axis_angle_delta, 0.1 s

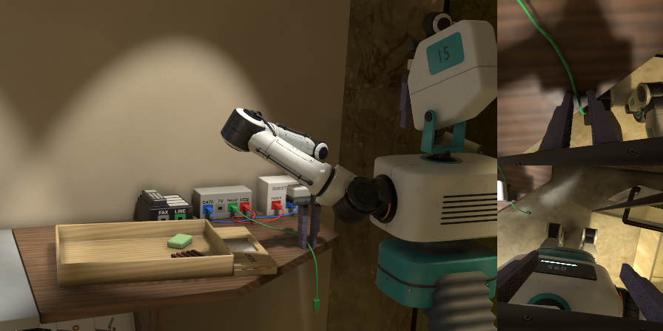R 215 -50 359, 0 0 -100, 0 -100 0, 128. L 312 228 12, 0 0 -100, 9 -100 0, 22. Base. Camera -1368 1054 642, 91 -35 -22, -35 -94 4

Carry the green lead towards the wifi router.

right position: 0.0 0.0 0.0
left position: 0.0 0.0 0.0; rotation: -0.60 -0.67 -0.44 0.1; gripper: 1.9
base: 0.0 0.0 0.0
